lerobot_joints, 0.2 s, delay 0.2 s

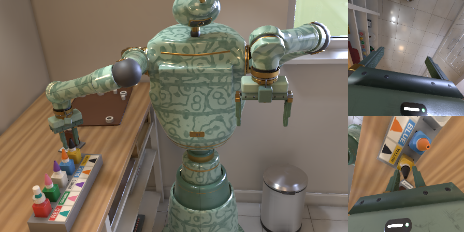R joints 112 -14 108 126 -71 -83 51, 304 -461 1003, 1 -1 -100, 70 -71 1, 33. L joints 131 29 -108 71 162 -124 83, 534 207 1240, 0 0 -100, 0 100 0, 110. Torso joints 351. Base. Camera 1401 110 1746, -86 -14 -49, -12 99 -6
{"right_j1.pos": 112.3, "right_j2.pos": -14.1, "right_j3.pos": 107.8, "right_j4.pos": 125.6, "right_j5.pos": -70.8, "right_j6.pos": -82.8, "right_j7.pos": 51.0, "right_grip.pos": 30, "left_j1.pos": 130.7, "left_j2.pos": 28.7, "left_j3.pos": -107.9, "left_j4.pos": 70.7, "left_j5.pos": 161.7, "left_j6.pos": -124.2, "left_j7.pos": 83.0, "left_grip.pos": 100, "t1.pos": 351.4, "forward.pos": 0.0, "left.pos": 0.0, "turn_left.pos": 0.0}

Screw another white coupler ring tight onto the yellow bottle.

{"right_j1.pos": 116.7, "right_j2.pos": -15.4, "right_j3.pos": 103.1, "right_j4.pos": 125.6, "right_j5.pos": -76.6, "right_j6.pos": -86.4, "right_j7.pos": 54.5, "right_grip.pos": 30, "left_j1.pos": 130.7, "left_j2.pos": 28.6, "left_j3.pos": -107.9, "left_j4.pos": 70.6, "left_j5.pos": 161.7, "left_j6.pos": -124.2, "left_j7.pos": 83.0, "left_grip.pos": 100, "t1.pos": 351.4, "forward.pos": 0.0, "left.pos": 0.0, "turn_left.pos": 0.0}
